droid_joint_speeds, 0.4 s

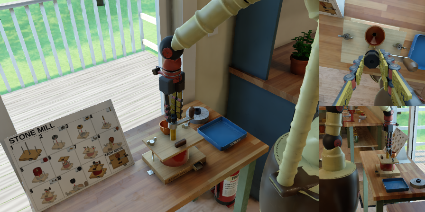R joints -55 9 26 96 0 48 -159, 343 447 247, 1 1 -100, 56 -83 0, 32. Torso joints 258. Camera -508 666 892, 81 -16 -56, -23 -97 -5

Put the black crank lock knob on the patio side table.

[0.00, 0.00, -0.01, -0.01, 0.00, 0.01, 0.00, 0.85, 0.000]
